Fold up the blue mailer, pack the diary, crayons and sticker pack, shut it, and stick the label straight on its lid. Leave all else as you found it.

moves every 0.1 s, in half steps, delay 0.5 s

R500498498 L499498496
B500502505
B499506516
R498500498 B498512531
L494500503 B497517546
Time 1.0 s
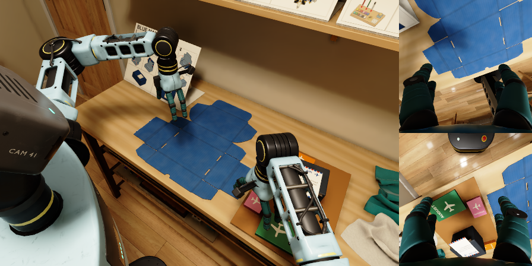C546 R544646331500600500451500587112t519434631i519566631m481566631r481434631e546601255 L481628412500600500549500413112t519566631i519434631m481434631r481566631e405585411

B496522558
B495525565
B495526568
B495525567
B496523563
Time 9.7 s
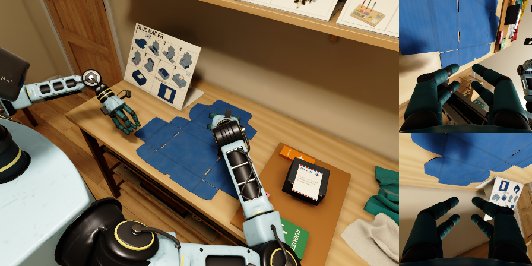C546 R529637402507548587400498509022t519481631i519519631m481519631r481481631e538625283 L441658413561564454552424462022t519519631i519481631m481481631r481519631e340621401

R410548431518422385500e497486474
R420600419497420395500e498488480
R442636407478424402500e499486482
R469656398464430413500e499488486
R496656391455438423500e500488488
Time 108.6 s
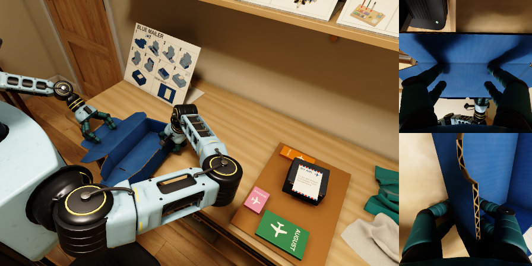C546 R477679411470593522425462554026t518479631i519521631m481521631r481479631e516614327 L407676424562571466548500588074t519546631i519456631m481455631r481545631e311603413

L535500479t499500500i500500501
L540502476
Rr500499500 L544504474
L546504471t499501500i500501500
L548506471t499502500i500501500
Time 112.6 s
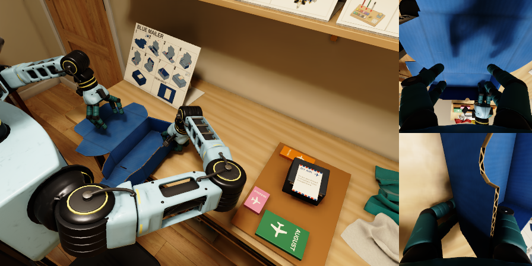C546 R479678411466590526426457553017t519485630i519518631m481517630r481480631e517615324 L421648417527595486546500589075t518546631i519454631m481455631r481545631e331616425

Rt500499500i500504501m500502500 L505420526e516430511
Rt500499500i500504501m500502500 L503430526e507442507
Rt500498500i500503501 L499454518e507462503
Ri500502501 L500474510
Ri500501501
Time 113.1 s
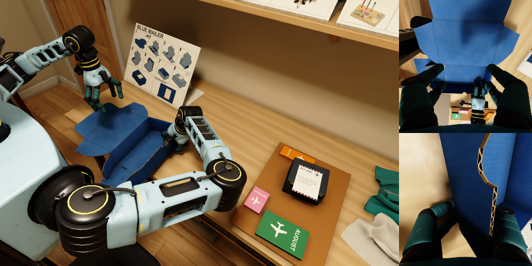C546 R479678411466591526427458553019t518482630i519517629m481519631r481480631e517615324 L424630420514599493546500589075t518546631i519454631m481455631r481545631e347609432

Rt500499501
hold
hold
R503502493 L487506506492488499500t500497499i500504500m500504500r500496500e477498496
R506502491 L475510517483476497500t500489499i500513500m500513500r500488500e456494492
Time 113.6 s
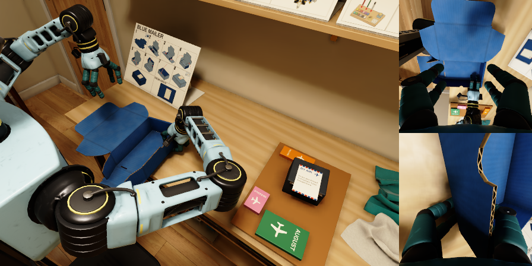C546 R479678411466590526427457553025t519480630i519521630m481521631r481480631e517615324 L424619425514599493546500589075t518546631i519454631m481455631r481545631e349598434

R510504488 L464514525477468496500t500488500r500488500e447496485
R510502486 L460514528475464496500t500487500i500512500m500512500r500488500
R512500486 L460514528475464496500t500488500i500512500m500512500r500488500
R511494484 L460516528475464498500t500498500i500502500m500502500r500498500
R508484488 L460516528475464498500t500492499i500513498m500513498r500487498
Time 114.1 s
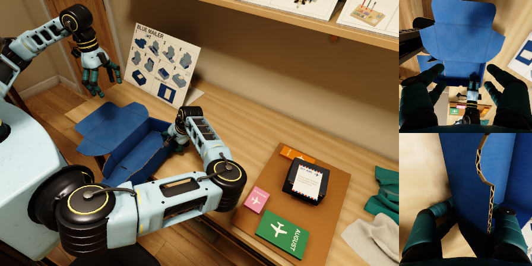C546 R479678411466590526427457553027t519479631i519521631m481521631r481480631e517615324 L424619426514599492543501590071t518544631i519456631m481456631r481544631e348598434

R503470491 L460516526475464498500t500495500i500504500m500505500r500495500
R501446494 L460514526475464496500i500504500r500495500
R499422496 L460514526475464496500t500493498i500511497m500511497r500489497
R500402498 L460514528475464496500t500484495i500525491m500524491r500475491
R500396500502496500500 L460516528475464498500t500501501i500499501m500498501r500502501
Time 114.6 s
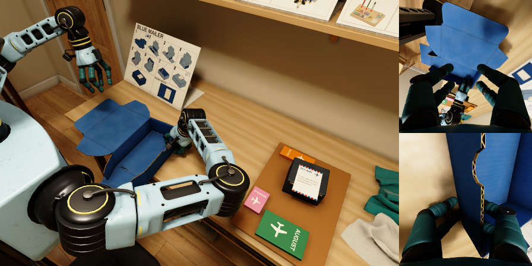C546 R481678408466590526427457553027t519479631i519521631m481521631r481480631e519615321 L416623432521595478519518597041t518529631i519471631m481471631r481529631e336598430

R495418507511478496500 L460516526475464498500
R492450514525456489500 L460516526475464496500
R489474520534440486500 L460516526475464496500
R490486522540434485500 L460516528475464496500
R490488524540432485500 L462518525475464498500m500499500r500501500
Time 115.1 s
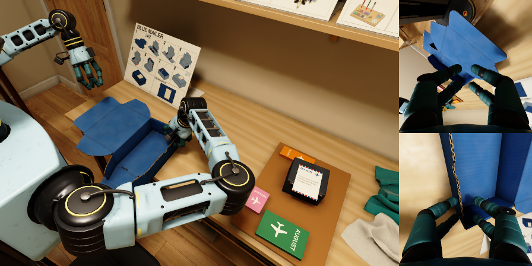C546 R482666408466590526427457553027t519479631i519521631m481521631r481480631e520610320 L409625437529590468497534594014t518516629i519486628m481486628r481514628e326599425

R490490524540432485500 L464522523475464498500
R490492524542432482500 L467532520475464498500
R488496525542432482500 L471542518475464496500
R491500526542432484500 L476554514475464496500
R490504524542432484500 L481564509475464496500
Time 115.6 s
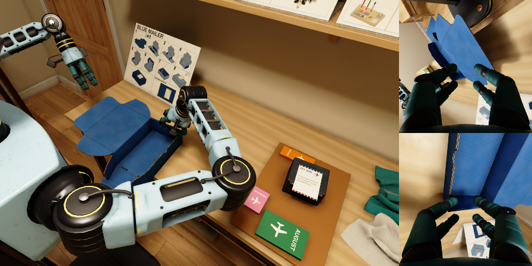C546 R480655412464588532411457516027t519479631i519521631m481521631r481479631e521607320 L400629443542582461472553580029t518523631i519478631m481477631r481523631e318599419

R490508524542432484500 L487572506477466498500
R491508526542432482500 L489578504477466498500
R491508526542432482500 L490580502477466498500
R490508524540436485500 L490578502479468498500
R493506516528454489500 L492554501486478499500
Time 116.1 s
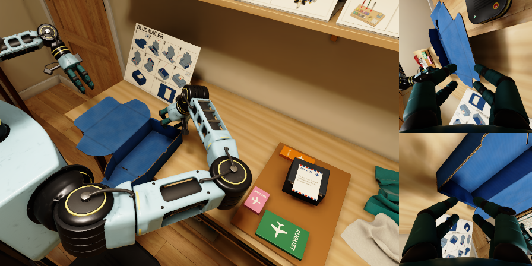C546 R478654418456582536413472460027t519479631i519521631m481521631r481479631e519610323 L394638448554573458455567559029t518523631i519477631m481477631r481523631e312598414

L496528499
hold
hold
hold
hold
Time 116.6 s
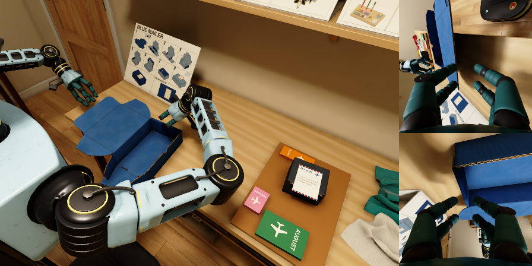C546 R476655423448578536438496421027t519479631i519521631m481521631r481479631e516615327 L392652449564566460446575537029t518523631i519477631m481477631r481523631e310598412

hold
hold
R501496496 L503498495
hold
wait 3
R500518498498496502500 L511494492
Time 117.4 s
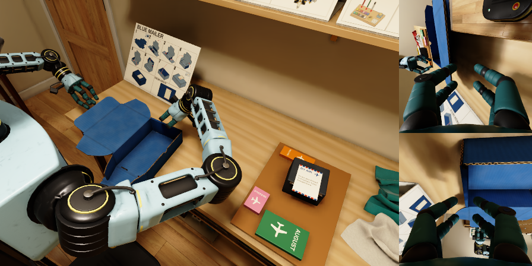C546 R475656424447577536447503415027t519479631i519521631m481521631r481479631e515616329 L391656449566564462444577532029t518523631i519477631m481477631r481523631e310598412

R500536498496494503500 L522490486
R498554500496494503500 L536496477
R494560501 L544504472
R492560503 L547510469
R490554502 L549510469
R494542501 L546508471
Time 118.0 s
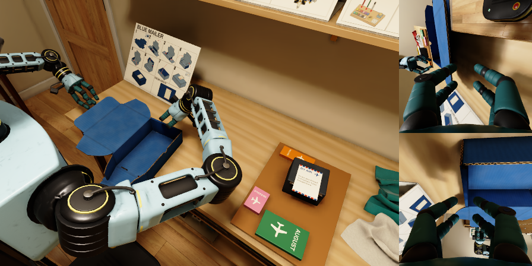C546 R475656424446577535447502415027t519479631i519521631m481521631r481479631e515616329 L392656449566564462444577532029t518523631i519477631m481477631r481523631e310598412

R496528499 L538506475
R498516498 L523504484
hold
R500500498 L503500495
hold
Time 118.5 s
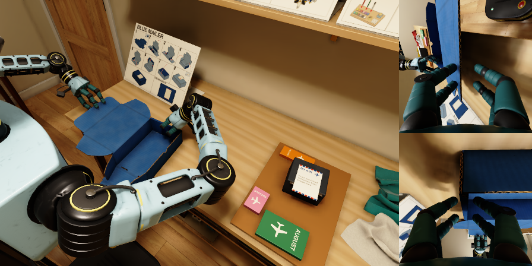C546 R474668425444576532450500413026t519479631i519521631m481521631r481479631e512621331 L401657444566564461444577532029t518523631i519477631m481477631r481523631e312600413

hold
Rt500506499i500495500m500496500r500504500
hold
Rt500506500i500495500m500496500r500504500
Rt500504500i500495500m500496500r500504500
Rt500504500i500495500m500496500r500504500
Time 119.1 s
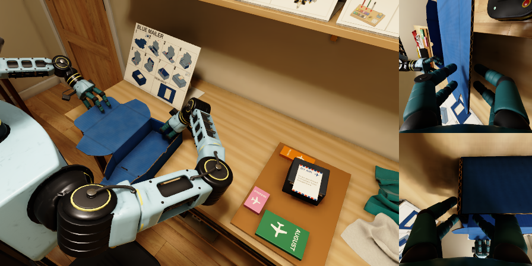C546 R473672425444577532450500414026t519479631i519521631m481521631r481479631e511622331 L406658441566564462444577532029t518523631i519477631m481477631r481523631e313601414

Rt500505500i500495500m500496500r500504500
Rt500505500i500495500m500496500r500504500
Rt500499500i500498500m500496500r500504500
Rt500499500i500500499m500496501r500504501
Rt500502499i500497499m500499500r500501500
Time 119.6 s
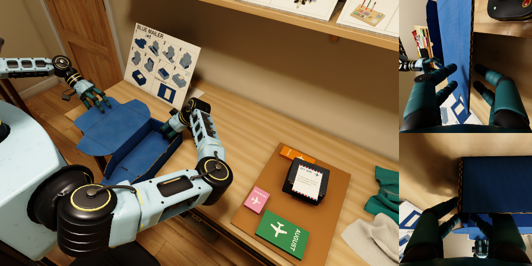C546 R473672425445577533450500414013t519486631i519515631m481516631r481484631e511622331 L406658441566564462444577532029t518523631i519477631m481477631r481523631e313601414

Rt500510496i500487494m500490495r500510495
Rt500516493i500477489m500479489r500521489
Rt500519490i500471484m500473484r500527484
Ri500472484r500525485
hold
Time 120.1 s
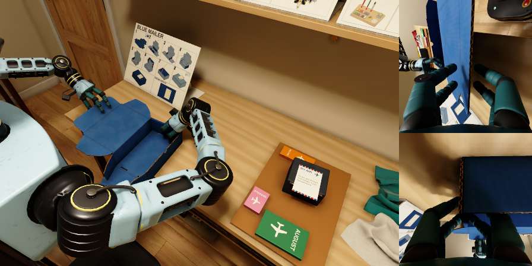C546 R473672425445577533450500414009t519488631i519513631m481512632r481488632e511622331 L406658441566564462444577532029t518523631i519477631m481477631r481523631e313601414

hold
L504478491500498500500
L508460486
L511442484
L516434485
L521424484
L531412480500500500500
L542404474
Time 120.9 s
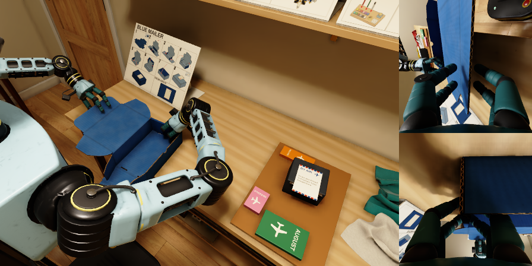C546 R473672425445577532450500414003t519491630i519510631m481510630r481491630e511622331 L406657441566564462444577532029t518523631i519477631m481477631r481523631e313601414

L555400466
L568402459
L579408451
L590418445
L599428441e567512553
